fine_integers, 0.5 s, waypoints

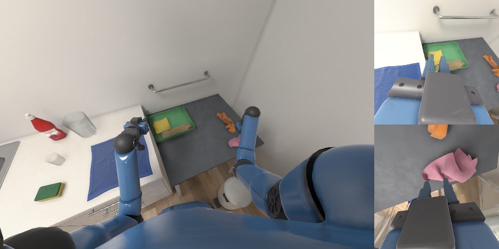R 508 -452 892, 0 0 -100, -1 -100 0, 34. L 561 142 1118, 88 -12 -47, -14 -99 0, 16. Base. Head -10 52. Camera 104 -13 1622, 60 -11 -79, -17 -98 0
50820,-45168,89231,-31411,135,41,3413,56074,14161,111752,26249,-1797,15803,1605,0,0,0,-1758,9092

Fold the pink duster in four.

50173,-40615,83826,-31336,2595,-72,3413,56082,14154,111754,26247,-1798,15804,1605,-17,-7,-1,-1762,9091
